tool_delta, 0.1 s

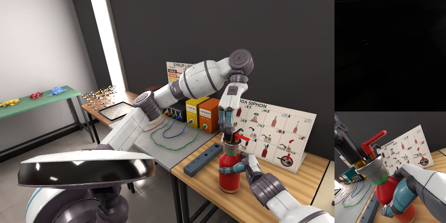R 215 587 626, -57 50 65, 75 0 66, 85, tips 22 5 153, 31 109 155, 6 111 155. L 195 387 617, 0 100 -1, 48 1 88, 23, tips 22 -34 153, 31 -76 154, 6 -79 154. Base. Camera 1577, -5 43 90, 99 11 0

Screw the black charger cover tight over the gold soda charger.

R500500501500500500485t501531498i500481500m501488500 L499500500500500498501t501500500i500500500m499500500 B500500500
